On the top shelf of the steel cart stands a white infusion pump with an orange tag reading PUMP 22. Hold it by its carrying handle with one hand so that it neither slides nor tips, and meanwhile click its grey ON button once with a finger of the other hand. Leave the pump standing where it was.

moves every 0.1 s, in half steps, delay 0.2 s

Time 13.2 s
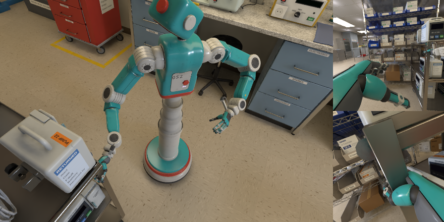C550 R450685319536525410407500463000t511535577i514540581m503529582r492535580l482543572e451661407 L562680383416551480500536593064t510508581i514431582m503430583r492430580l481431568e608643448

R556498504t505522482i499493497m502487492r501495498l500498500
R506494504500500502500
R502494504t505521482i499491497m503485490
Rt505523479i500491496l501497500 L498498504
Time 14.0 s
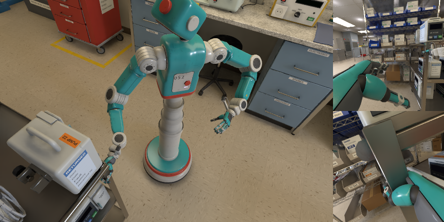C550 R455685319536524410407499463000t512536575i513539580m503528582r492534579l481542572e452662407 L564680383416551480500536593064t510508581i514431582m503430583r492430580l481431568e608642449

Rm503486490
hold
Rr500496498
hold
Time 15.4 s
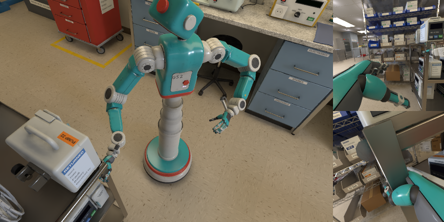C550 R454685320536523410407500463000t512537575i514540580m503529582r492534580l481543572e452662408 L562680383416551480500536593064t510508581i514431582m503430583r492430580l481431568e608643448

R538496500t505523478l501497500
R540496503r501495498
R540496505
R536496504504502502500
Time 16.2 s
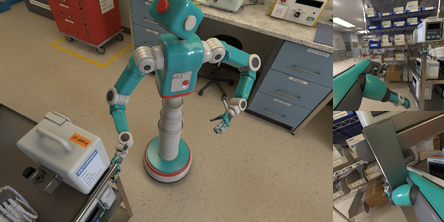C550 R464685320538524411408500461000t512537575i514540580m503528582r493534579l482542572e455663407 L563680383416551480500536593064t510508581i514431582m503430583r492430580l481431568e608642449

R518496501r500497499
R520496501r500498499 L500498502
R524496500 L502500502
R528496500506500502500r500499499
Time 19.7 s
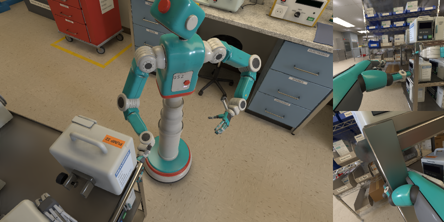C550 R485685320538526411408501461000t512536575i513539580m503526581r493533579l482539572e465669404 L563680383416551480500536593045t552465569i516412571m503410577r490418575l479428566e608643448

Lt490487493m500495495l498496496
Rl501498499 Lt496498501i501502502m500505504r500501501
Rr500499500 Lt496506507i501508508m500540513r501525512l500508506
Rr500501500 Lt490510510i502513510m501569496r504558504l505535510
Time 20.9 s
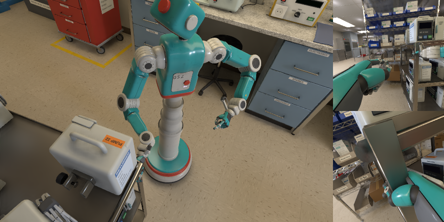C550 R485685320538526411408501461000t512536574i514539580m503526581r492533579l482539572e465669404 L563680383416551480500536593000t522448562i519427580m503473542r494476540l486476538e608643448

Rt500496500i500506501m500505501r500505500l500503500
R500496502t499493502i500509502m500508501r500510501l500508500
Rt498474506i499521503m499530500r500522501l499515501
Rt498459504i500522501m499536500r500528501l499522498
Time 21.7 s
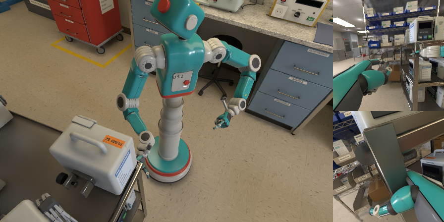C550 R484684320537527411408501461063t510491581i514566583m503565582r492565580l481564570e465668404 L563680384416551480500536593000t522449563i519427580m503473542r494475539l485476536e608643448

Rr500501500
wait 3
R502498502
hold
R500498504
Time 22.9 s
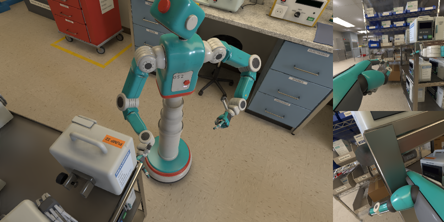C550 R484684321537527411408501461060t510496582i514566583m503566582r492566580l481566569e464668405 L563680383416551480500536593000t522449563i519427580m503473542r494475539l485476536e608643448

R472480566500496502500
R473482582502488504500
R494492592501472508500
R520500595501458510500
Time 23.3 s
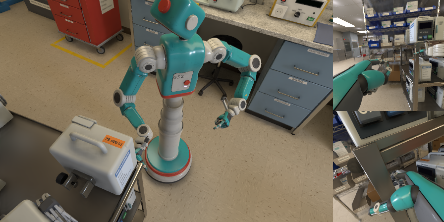C550 R480681331539528412409500459060t510496582i514566583m503566582r492566580l482566569e455665415 L563680384416551480500536593000t522449563i519427580m503473542r494475539l485476536e608643448

R542496593498448506500
R551476581494446500500e456448533
R546444559489444491500e453440513
R538418535483442487500e458440499
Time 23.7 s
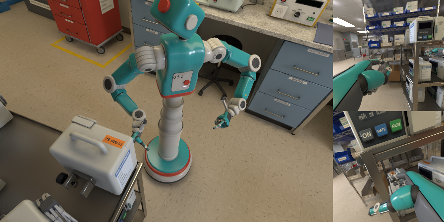C550 R486680350562530427425495434060t510496582i514566583m503566582r492566580l481566569e445655426 L563680384416551480500536593000t522449563i519427580m503473542r494475539l485476536e608643448

R531402510479444487500e467450486
R529394492477450490500e475462476
R523390481474454494500
R518390475474458500500
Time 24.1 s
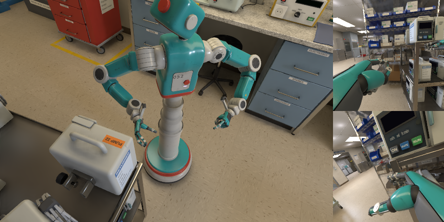C550 R494663357588517455456490411060t510496582i514566583m503566582r492566580l482566569e437644424 L563680384416551480500536593000t522449563i519427580m503473542r494475539l485476536e608643448

R512388473473464510500
R506386470473470518500 L496496498498502498500
R498386472472476526500 L485492485496504494500
R488386471474484532500 L470486470493506489500
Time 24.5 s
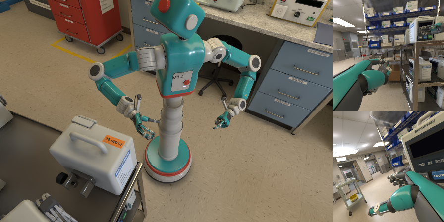C550 R498637351597516481487470406060t510496582i514566583m503566582r492566580l482566569e435640416 L562680383416551480501536593000t522449563i519427580m503473542r494475539l485476536e608643448

R480386471477496541500 L451478455487510483500
R474390468479508547500 L435470446481514477500
R464400464483520549500 L422466441478514474500
R454412461489532551500 L414466440473512476500
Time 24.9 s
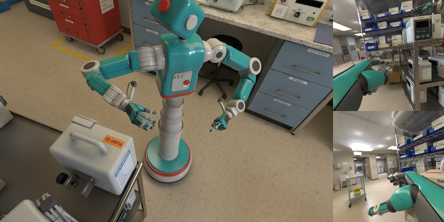C550 R495617345592536483502455411060t510496582i514566583m503566582r492566580l482566569e433628407 L555677376420557481509542590000t522449563i519427580m503473542r494475539l485476536e607645439

R448428463495540550500 L409464446469510478500
R448442463499544546500 L405466452467508478500
R448460463503546544500 L402468460467504480500
R450474465509546545500 L400470463465500482500
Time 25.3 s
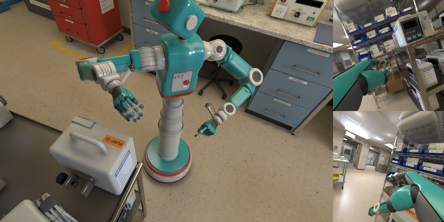C550 R485601336567564462499450414060t510496582i514566583m503566582r492566580l482566569e434617400 L537671364429566476525556579000t522449563i519427580m503473542r494475539l485476536e602647420

R452484467511546545500 L398472467465496486500
R454492471513546545500 L398476469463494486500e418524436
R456500473515546545500 L398480471463492488500
R459504477515544543500 L398482473465490488500
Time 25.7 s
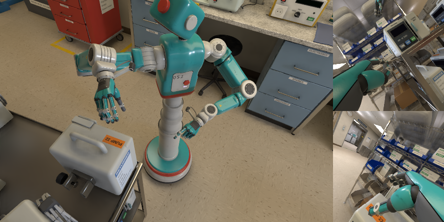C550 R474597328529582450486453413060t510496582i514566583m503566582r492566580l482566569e438607394 L516665355438567459532570564000t522449563i519427580m503473542r494475539l485476536e588652406

R463506482513542541500 L401486475469488490500
R469506488514536537500 L413490478470488492500e401516483
R478506493512528531500 L433494484478490495500e419506489
R486504497509520523500 L453494489484494495500e443498490
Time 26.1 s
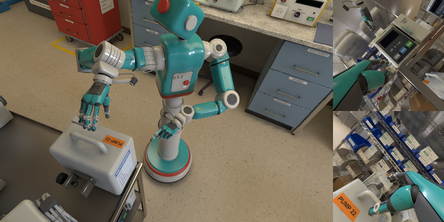C550 R464598323488590457473455415060t510496582i514566583m503566582r492566580l482566569e444600390 L495662348447559439535580548000t522449563i519427580m503473542r494475539l485476536e567657399

R496502500503510512500 L478496497e470498494
Le490498497
R502498504 L502498504
hold
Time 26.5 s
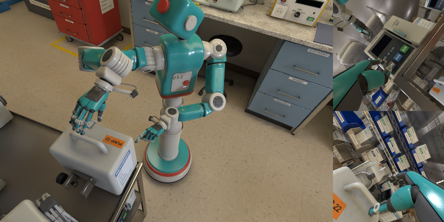C550 R460599321471589464468456416060t510496582i514566583m503566582r492566580l482566569e446598388 L487662346452555432536584542000t522449563i519427580m503473542r494475539l485476536e560657398

hold
L502498502
hold
R504498504 L504496502
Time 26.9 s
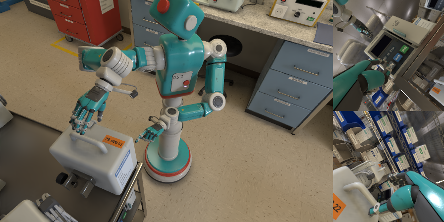C550 R460599322472589464468456416060t510496582i514566583m503566582r492566580l482566569e446599388 L487662346451555432535584542000t522449563i519427580m503473542r494475539l485476536e560657398

hold
R504498504
L502498504
hold
Rt500501500i500499500m500497500r500498500l500498501
R500506502t500504500i500496500m500495500r500495500l500496502
R498514502m500495500
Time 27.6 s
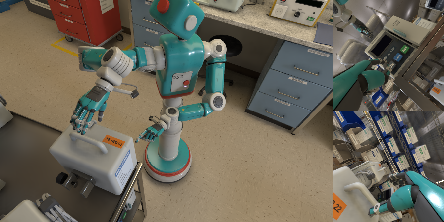C550 R461599322472589464468456416059t510496582i514566583m503566582r492566580l482566569e446598388 L487661346451555432535584542000t522449563i519427580m503473542r494475539l485476536e560657398

R496524500500502502500i500497499m500495500r500495500l500496502
R494532496498502502500t500503499i500497499m500495500r500495500l500496501
R492538493t500503500i500497500m500495501r500495500l500495501
R491538491t500504500i500494500m500495500r500495500l500494500
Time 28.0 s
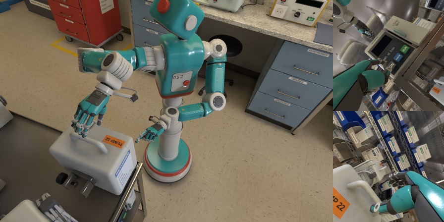C550 R460604321470588464468455417050t510501582i514561583m503559582r492560580l481560572e444601388 L487661346451555432535584542000t522449563i519427580m503473542r494475539l485476536e560657398

R491532491t500505500i500494500m500495500r500495500l500495500
R494524494m500495500r500495500l500495500
R496514498t500504500i500495500m500495500r500495500l500494500
R500504502t500504500i500495500m500495500r500495500l500494500
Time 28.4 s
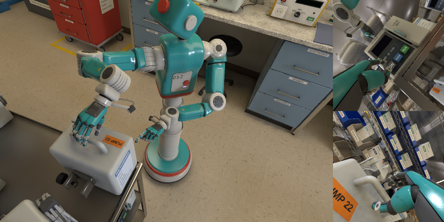C550 R458611318471588463468455417038t510506582i514554583m503553583r492554580l482553572e443604388 L487661346451555432535584542000t522449563i519427580m503473542r494475539l485476536e560657398

Rt500505500i500495500m500495500r500495500l500495500
Ri500495500m500495500r500495500l500495500
Rt500505500i500495500m500495500r500495500l500495500
Rt500505500i500496500m500495500r500495500l500495500
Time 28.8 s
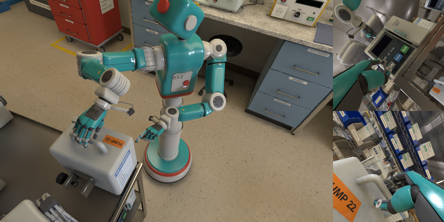C550 R457612318471588463468455417027t510511582i514548583m503546583r492547580l481546572e443604388 L487661346451555432535584542000t522449563i519427580m503473542r494475539l485476536e560657398

Rt500505500i500495500m500495500r500495500l500495500
Rt500505500i500495500m500495500r500495500l500495500
Rt500505500i500495500m500495500r500495500l500495500
Rt500505500i500495500m500499500r500495500l501495500
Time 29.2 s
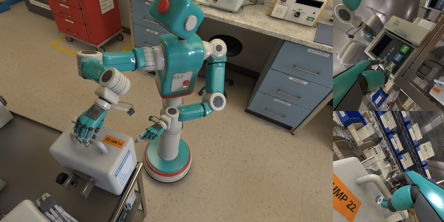C550 R457612318471588463468455417017t510516582i514543583m503542583r492542580l481541572e443604388 L487661346451555432535584542000t522449563i519427580m503473542r494475539l485476536e560657398

R502502504t500505500i500495500r500500499l501495500
R502508504t500505500i500497500r500500499
R502510504t500502499m500498499r500498499l500499500
Rt501509497i500494498m500495498r500499500
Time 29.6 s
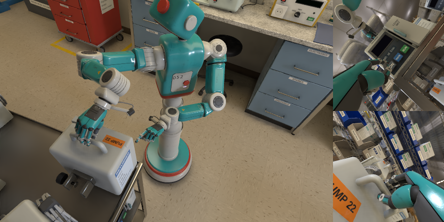C550 R457612318470588463468455417010t510521582i514540583m503542583r492542580l482535572e443604388 L487661346451555432535584542000t522449563i519427580m503473542r494475539l485476536e560657398

Rt502515494i500490496m500493497r500497499
R500504502500502498500t502518492i499488495m500492497r501496499
Rt502516493l501498499
Rt502517493m500492497
Ri500489496 L500498500
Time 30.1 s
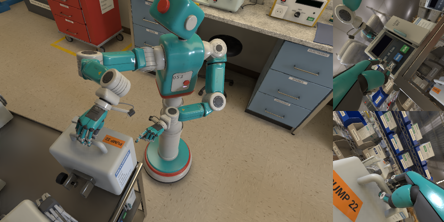C550 R457612318470588463468454417007t510523581i514539583m503541583r492542580l482536572e443604388 L487661346451555432535584542000t522449563i519427580m503473542r494475539l485476536e560657398

Rl501499500 L498500494
L495500486e487486487
L492500473e479480483
L488498467e471482486
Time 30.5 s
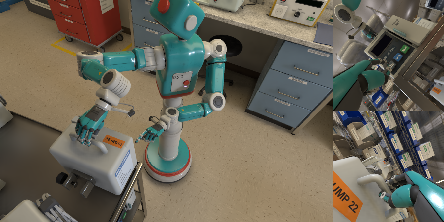C550 R457613318470588463468454417006t510523582i513539583m502540583r492542581l481536572e443604388 L487662344451555432535584542000t522449563i519427580m503473542r494475539l485476536e559656398

L488498469e469484490
L490498473e473482488
L493498478498498502500e477482488
L495498486
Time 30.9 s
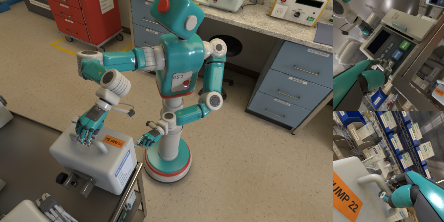C550 R457613318470588463468454417006t510523582i513539583m502540583r492542581l481536572e443604388 L484662337451555432536584542000t522449563i519427580m503473542r494475539l485476536e554652395

L498496494
R502504504t501516492r500495498l502498499 L500498500i499500500
L503500508
L509500517502500498500i499499500
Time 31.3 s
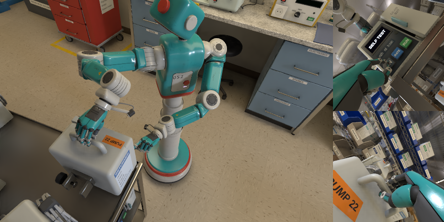C550 R457613318470588463468454417006t510524581i513540583m502541584r492542581l481536572e443605388 L483661335451553431534585541000t522449563i520429580m503473542r494475539l485476536e552651394

L512500529i499498500
Rt501516493r500496499l502500500 L515498539i500499500
L517498541
L515498539
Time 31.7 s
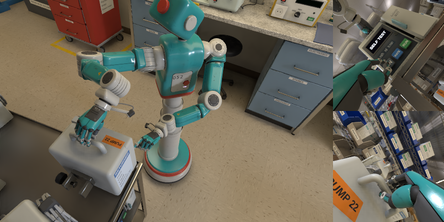C550 R457613318470588464468454417006t510524581i513539583m502540583r492542580l481536572e443604388 L485662339451554431535584542000t522449563i518428580m503473542r494475539l485476536e556653395

L512498533
L509498523
L505498512
hold
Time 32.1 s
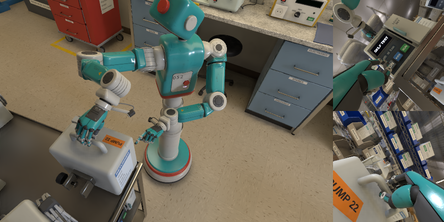C550 R457613318470588463468454417006t510524581i513539583m502540583r491542581l481537572e443605388 L487662345451554431535584542000t522449563i519428580m503473542r494475539l485476536e561655396

L502498504
hold
Rt501514495i500491497
R500500504t500506498i500496499m500497499r500498499l501500500 L514500507500498500500
R500494504t500499500i500501500m500501500r500501500l500501500 L529500514498494500500
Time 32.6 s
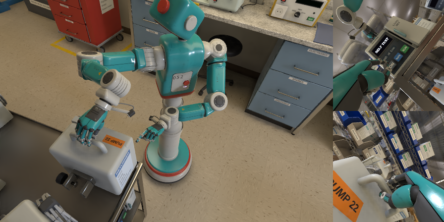C550 R457613318470588463468454417006t510524581i513539583m502540583r491542580l481537572e443605388 L488662346451554431535584542000t522449563i519428580m503473542r494475539l485476536e561655397

R502492504t500498500i500503500m500503500r500503500l499503500 L550502525498490502500
R502490504t500496500i500505500m500505500r500505500l499505500 L568504533498488502500
R507480511498494498500t500488500i500514499m500512499r500512500l500513501 L582506539500484502500
R515466517496486496500t500473499i500523499m500522499r500520500l501524498 L591506542500480500500e569510541
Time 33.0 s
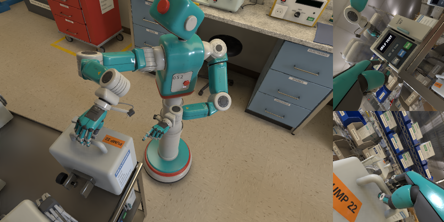C550 R457612318471588464467455417013t510520582i514542583m502543583r491544580l481539572e443604388 L497663350455553428532584543000t522449563i519428580m503473542r494475539l485476536e570658400

R535458522497474492500i500521499r501516500l501522498 L592506540500478500500e567504542
R559456524495464490500t500485500m500514500r501513499 L586504538500480500500e559500544
R583472525497460490500i500505500 L570504531500484500500e548498539
R598494526499460490500r500503500l500502499 L553502523500488498500
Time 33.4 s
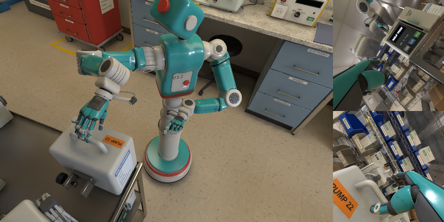C550 R464604321482589457479454414059t510495582i514564582m502564583r492563581l481563570e442603390 L515664358466553423525584547000t522449563i519428580m503473542r494475539l485476536e583659410

R604510533501456490500l500502499 L531500514502492498500
R601516543505450490500t500501500
R589526554509444491500
R576538561513440491500
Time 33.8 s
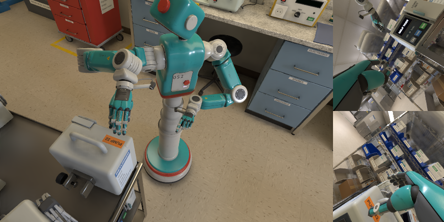C550 R485605328502589455504455411061t510496582i514566583m502566583r492566580l482565569e443601390 L523664361471555421523584550000t522449563i519428580m503473542r494475539l485476536e588659414

R558558564517442485500
R542576561521444481500 L502500502
R523592552524450473500
R507602545522460463500
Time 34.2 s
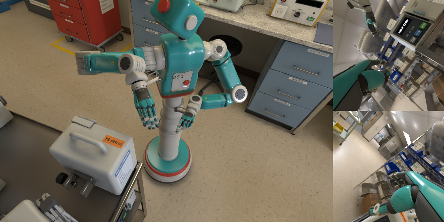C550 R499617340527592472537463415060t510496582i514566583m502566583r492566580l482566569e439608392 L523664361471555421523584550000t522449563i519428580m503473542r494475539l485476536e588659414

R493606540519474453500
R484608535514490447500
R474604528508510444500
R468598522504524444500e499578578
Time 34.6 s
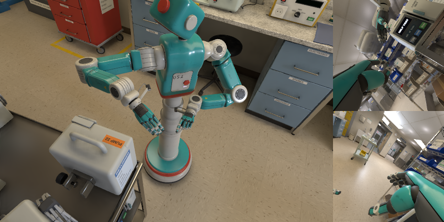C550 R499638348558581492542461418060t510496582i514566583m502566583r492566580l482566569e433625404 L523664361471555421523584550000t522449563i519428580m503473542r494475539l485476536e588659414

R465588518499538450500
R463580514499546458500
R467574514500552464500
R469568512502556468500
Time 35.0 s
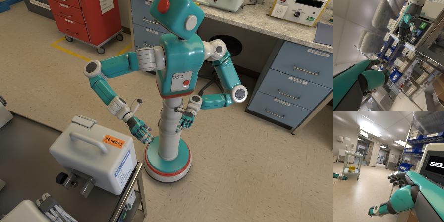C550 R492657351579555475505453412060t510496582i514566583m502566583r492566580l482566569e436642421 L523664361471555421523584550000t522449563i519428580m503473542r494475539l485476536e588659414

R469564508504558472500e543546551
R470560504506558474500e542542537
R472554500508558476500e541538523
R474550494510556477500
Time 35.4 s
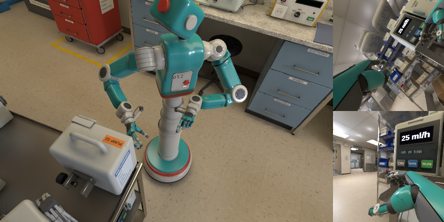C550 R485670352573539444460458418060t510496582i514566583m502566583r492566580l482566569e445654433 L523664361471555421523584550000t522449563i519428580m503473542r494475539l485476536e588659414

R479544487512556473500
R483536477512554469500
R488526467510550467500
R493514461508544464500
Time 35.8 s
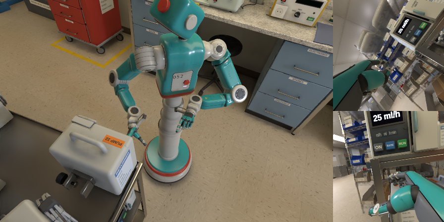C550 R480679348553533421424476439060t510496582i514566583m502566583r492566580l482566569e454662433 L523664361471555421523584550000t522449563i519428580m503473542r494475539l485476536e588659414

R495504462506534468500
R496498468504524474500
R497496480503514484500
R501496492500506494500
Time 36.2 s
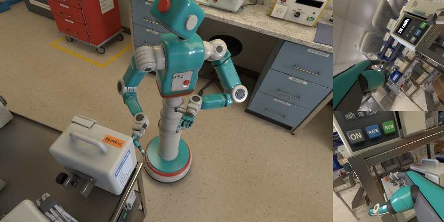C550 R478681340538527411408497460060t510496582i514566583m502566583r492566580l482566569e462669427 L523664361471555421523584550000t522449563i519428580m503473542r494475539l485476536e588659414

hold
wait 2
R500498502
hold
R498498502
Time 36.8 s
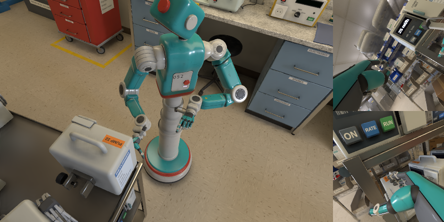C550 R478681339536526410407500463060t510496582i514566583m502566583r492566580l482566569e463669425 L523664361471555421523584550000t522449563i519428580m503473542r494475539l485476536e588659414

R498498502
hold
R500498502
L500500502
hold
R503500492
R503502478
R510508463500502500500
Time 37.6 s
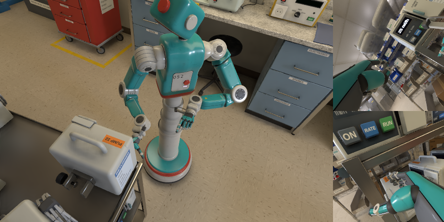C550 R478681338536526410407500463060t510496582i514566583m502566583r492566580l482566569e463669425 L523664361471555421523584550000t522449563i519428580m503473542r494475539l485476536e588659414

R517512451
R522514445
R521514447
R519512457 L500498504
